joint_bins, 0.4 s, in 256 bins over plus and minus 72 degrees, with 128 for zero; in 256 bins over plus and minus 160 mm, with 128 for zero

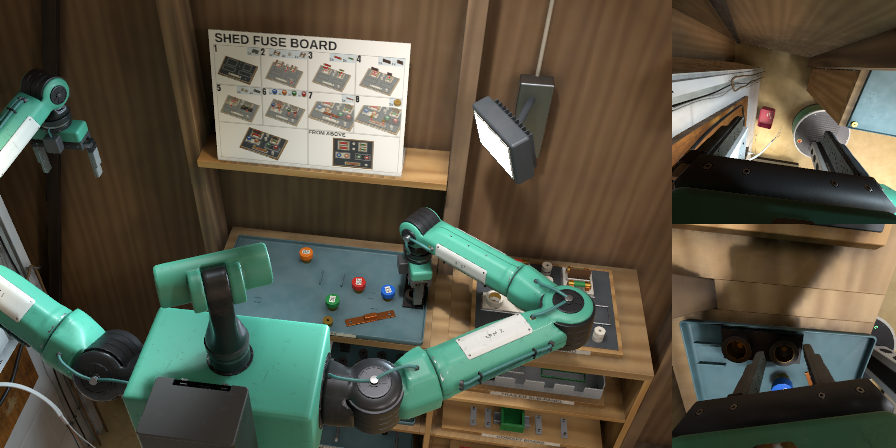R joints 100 62 -99 117 -86 87 -49, 506 -303 42, 0 0 -100, -97 -25 0, 52. L joints 150 63 -123 89 115 -112 24, 499 477 342, 0 0 -100, 0 -100 0, 110. Torso joints 497. Base. Camera -673 -312 1387, 71 12 -69, 15 -99 -2

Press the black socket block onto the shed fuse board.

126 128 127 129 125 125 129 121 128 128 128 128 128 128 128 255 128 128 128 128
